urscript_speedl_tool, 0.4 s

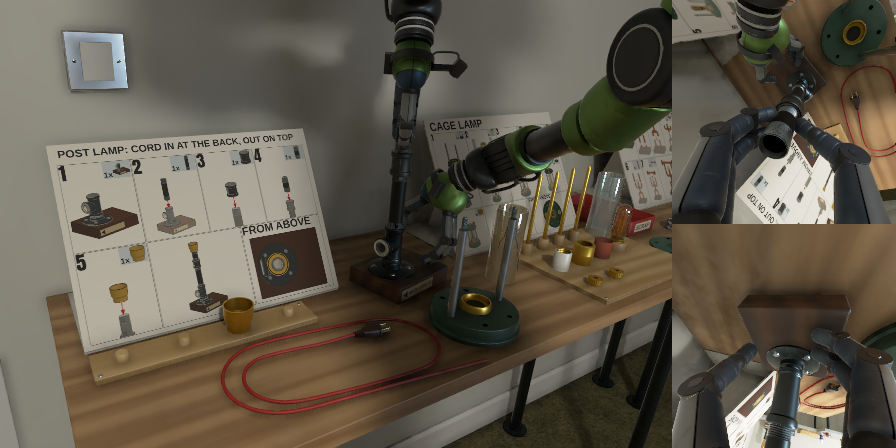R 169 389 899, -42 90 -9, 67 24 -70, 60, tips 0 -39 145, 12 38 146, -12 38 147. L 121 168 849, 2 98 22, -9 22 -97, 18, tips 0 19 145, 12 -16 145, -12 -16 146. Base. Camera 451, 2 36 93, 100 -5 0

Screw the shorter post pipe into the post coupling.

speedl(in_tool([0.000, 0.000, 0.000, 0.00, 0.00, 0.00]), a=5) # right
rq_move(110) # right
set_thumb([0.000, 0.000, 0.000]) # right
set_index([0.000, 0.001, -0.003]) # right
set_middle([0.000, 0.000, 0.000]) # right
speedl(in_tool([-0.003, -0.001, 0.001, 0.01, 0.45, 2.07]), a=5) # left
rq_move(249) # left
set_thumb([0.000, -0.003, 0.000]) # left
set_index([0.000, 0.004, 0.000]) # left
set_middle([0.000, 0.003, 0.000]) # left
set_base([0.000, 0.000, 0.000])
